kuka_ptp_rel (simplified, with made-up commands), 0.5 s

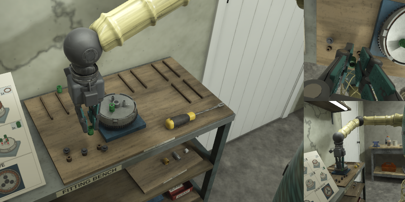R joints 97 17 67 100 93 68 -85, 686 92 112, 1 1 -100, -26 -97 -1, 16. Torso joints 740. Base. Camera 105 406 747, 56 -52 -65, -64 -77 6

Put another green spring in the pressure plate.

PTP_REL {A1 1.41, A2 7.63, A3 0.49, A4 -1.71, A5 1.88, A6 2.09, A7 -9.73}
GRIP(11.9)
SET_torso({t1 6.1})
